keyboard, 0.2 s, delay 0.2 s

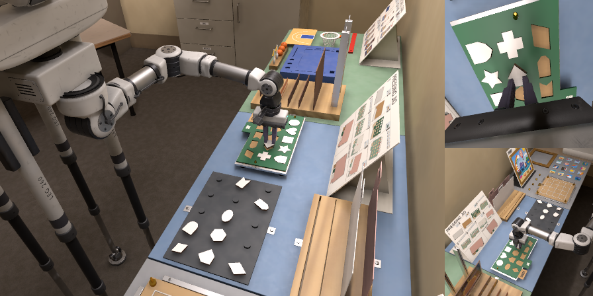R 115 738 944, 0 100 0, -93 0 36, 17. Base. Camera 786, -5 63 78, 100 8 0

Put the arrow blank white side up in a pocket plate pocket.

> x17
